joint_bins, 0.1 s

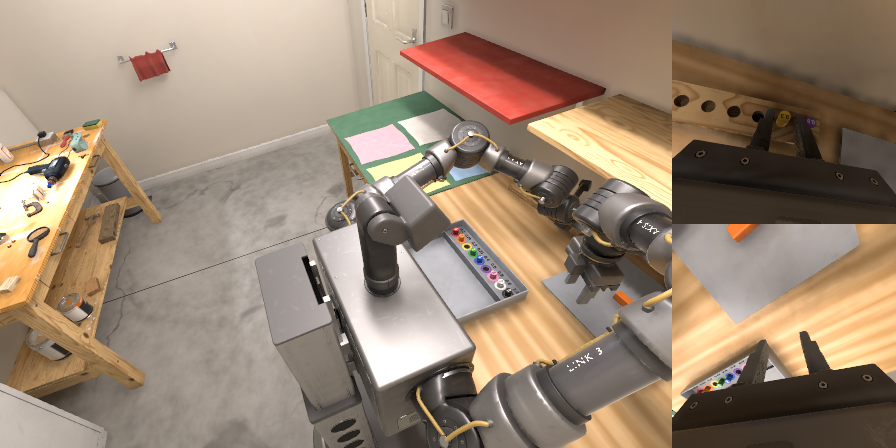R joints 137 9 -123 106 -54 38 -154, 475 -90 147, 0 0 -100, -34 -94 0, 44. L joints 106 10 -116 80 -56 -25 -18, 744 116 44, 71 4 -70, 6 -100 0, 27. Torso joints 552. Base. Camera -78 -355 860, 13 71 -70, 93 -33 -16

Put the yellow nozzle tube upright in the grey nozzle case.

128 128 128 128 128 128 128 101 127 128 128 126 129 129 126 63 128 128 128 128
